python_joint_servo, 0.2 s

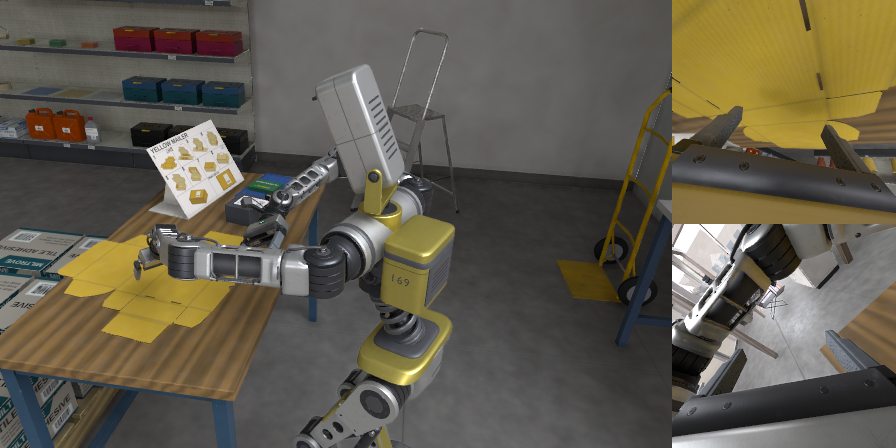R joints 93 20 -98 110 -25 20 -37, 291 171 1059, -31 91 -27, 84 14 -52, 110. L joints 89 26 -110 60 88 -39 20, 682 168 876, 54 -18 -82, 32 95 0, 110. Torso joints 387. Base. Camera -433 944 1723, 47 -74 -48, -84 -54 3
right.servo_j([1.619, 0.346, -1.709, 1.920, -0.433, 0.354, -0.638])
right.gripper.move(0.110)
left.servo_j([1.556, 0.456, -1.911, 1.039, 1.528, -0.681, 0.357])
left.gripper.move(0.110)
torso.move(0.387)
base.move(0.000, 0.000, 0.000)

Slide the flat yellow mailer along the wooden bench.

right.servo_j([1.481, 0.318, -1.706, 1.972, -0.265, 0.068, -0.433])
